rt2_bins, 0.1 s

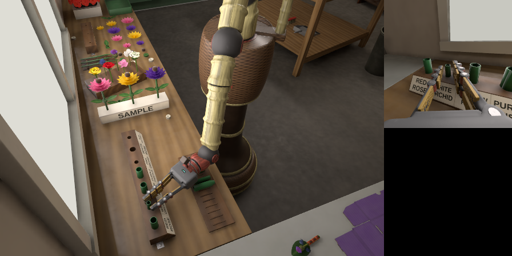R 855 -115 919, 86 -50 -9, -50 -87 1, 27. Base. Camera 1239 148 1772, -65 -20 -73, -30 95 0

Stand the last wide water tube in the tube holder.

0 124 130 131 128 128 128 202 128 128 128
